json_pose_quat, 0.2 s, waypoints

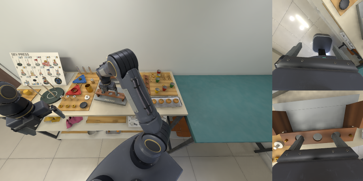R 537 -209 70, 0 0 -100, -80 -60 0, 100. L 420 149 249, 0 0 -100, 0 -100 0, 110. Base. Head -41 50. Camera 31 -50 687, 48 -42 -77, -66 -75 0
{"right": {"position": [0.537, -0.209, 0.070], "rotation": [0.001, 0.894, -0.449, 0.000], "gripper": 0.100}, "left": {"position": [0.420, 0.149, 0.249], "rotation": [0.000, 1.000, 0.000, -0.001], "gripper": 0.110}, "base": [0.000, 0.000, 0.000], "head": [-0.716, 0.874]}

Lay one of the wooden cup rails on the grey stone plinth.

{"right": {"position": [0.537, -0.209, 0.068], "gripper": 0.110}, "left": {"rotation": [0.000, 1.000, 0.000, 0.000]}}
